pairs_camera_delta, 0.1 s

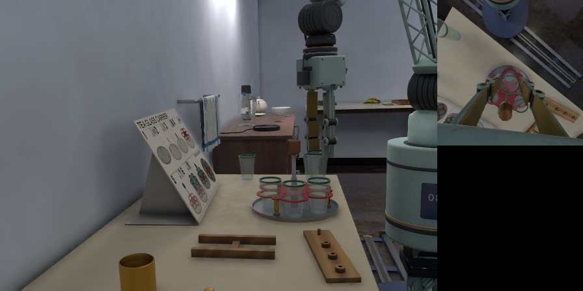R 277 3 1134, 4 99 16, 33 14 -94, 57. Camera 358, -4 -99 -16

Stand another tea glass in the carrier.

position x=+1 y=+10 z=+2 grip=-4
